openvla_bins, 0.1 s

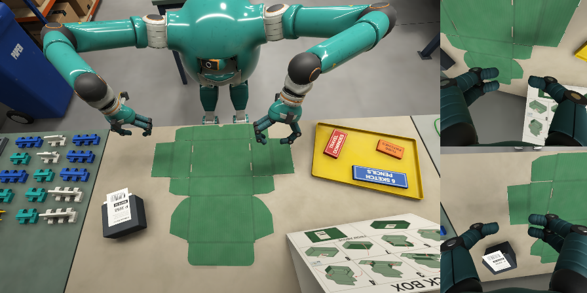R -287 -46 745, 18 44 88, 98 -8 -16, 44, tips 0 -31 129, 12 30 131, -12 30 131. L 161 -12 653, -15 73 67, 99 10 12, 44, tips 0 31 129, 12 -30 131, -12 -30 131. Base. Camera 785, -9 -45 -89

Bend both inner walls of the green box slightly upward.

128 128 128 128 128 128 90 128 128 128 128 128 128 128 128 128 144 122 136 140 133 125 88 128 128 128 128 128 128 128 128 128 128 128 128
